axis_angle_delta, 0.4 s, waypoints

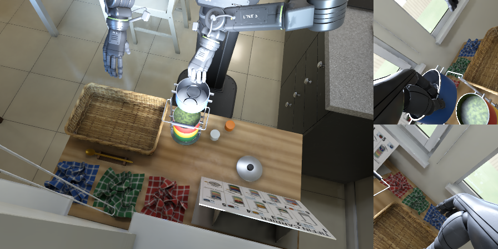R 500 -273 396, 0 0 -100, 100 0 0, 81, tips 13 -10 103, 18 89 104, 3 90 105, -11 90 102, -24 88 86. L 461 -37 342, 18 5 -98, -92 36 -15, 0, tips 16 -38 104, 17 -48 106, 4 -43 104, -11 -41 102, -22 -41 91. Base. Camera 976 17 1069, -42 -5 -91, -22 97 4

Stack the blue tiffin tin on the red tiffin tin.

right position: 0.0 0.1 0.0; rotation: -0.84 0.50 0.21 0.1
left position: 0.0 -1.3 -8.7; rotation: 0.25 0.05 0.97 2.1; thumb: -0.6 -3.6 -2.5; index: -0.2 2.8 -1.5; middle: 0.0 0.6 -0.3; ring: 0.2 0.5 -0.3; little: 0.0 0.0 0.0
base: 0.0 0.0 0.0
